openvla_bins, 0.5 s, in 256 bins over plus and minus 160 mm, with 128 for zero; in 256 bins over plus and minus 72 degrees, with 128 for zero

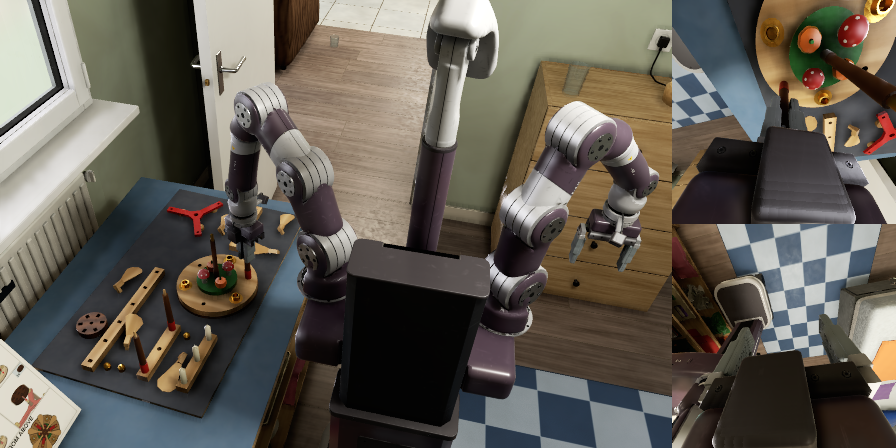R 588 80 1275, -5 76 65, 98 17 -13, 94. L -238 83 1505, -5 76 65, -78 -43 45, 13. Base. Camera 1166, 5 -76 -65

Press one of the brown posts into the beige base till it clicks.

128 128 128 128 128 128 255 129 128 127 128 128 128 81 128 128 128
